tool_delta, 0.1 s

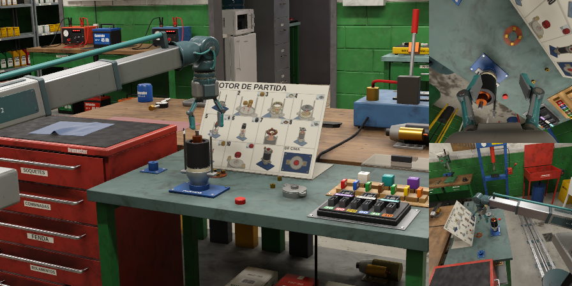R -38 424 2079, 0 100 0, 95 0 31, 74. Base. Camera 1480, -1 22 97, 100 3 0

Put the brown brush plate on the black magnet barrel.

R543530547500500509500 B500500500
